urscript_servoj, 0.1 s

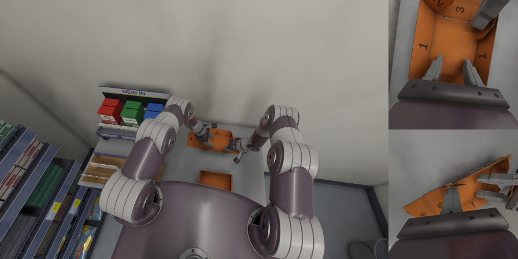R joints 0 76 17 82 -74 -28 76, 472 -83 29, 20 46 -87, -4 89 46, 0. L joints -7 83 16 60 70 33 35, 508 18 20, 6 -52 -85, -100 -5 -4, 50. Torso joints 919. Base. Camera 8 14 930, 52 11 -85, 21 -98 0
servoj([-0.0084, 1.3201, 0.2980, 1.4389, -1.2978, -0.4955, 1.3324]) # right
rq_move(255) # right
servoj([-0.1269, 1.4524, 0.2761, 1.0520, 1.2270, 0.5674, 0.6064]) # left
rq_move(120) # left
set_torso([0.919])
set_base([0.000, 0.000, 0.0000])

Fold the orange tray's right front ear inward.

servoj([0.0101, 1.3339, 0.2641, 1.4401, -1.3805, -0.4937, 1.3916]) # right
servoj([-0.1331, 1.4723, 0.2851, 1.0293, 1.2544, 0.5492, 0.5761]) # left
rq_move(121) # left
set_torso([0.918])
set_base([0.000, 0.000, 0.0003])
